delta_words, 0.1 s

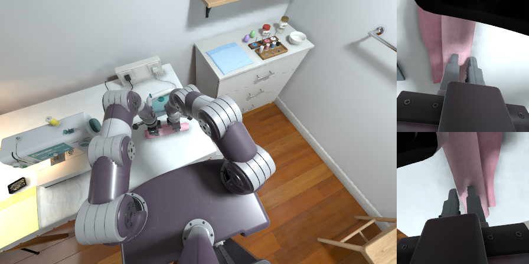R -131 875 466, 0 100 1, -18 -1 98, 16. L -256 876 436, 0 100 0, 18 0 -98, 16. Base. Camera 924, 0 89 45, 100 0 0

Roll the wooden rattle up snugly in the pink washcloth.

R right 1 down 1 tipaway 0 open 1 L down 3 near 1 tipaway 0 close 1 B500500500
